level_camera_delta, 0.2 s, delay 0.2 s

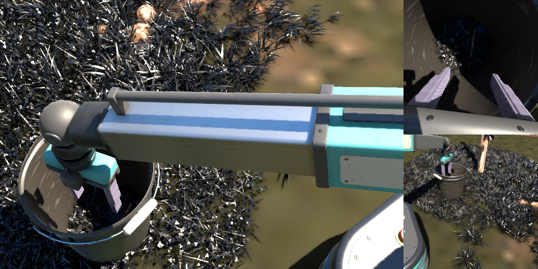R -222 813 406, 0 100 0, 93 0 -36, 80. Camera 1036, 0 82 57, 100 0 0

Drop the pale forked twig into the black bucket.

R500417500500500500500
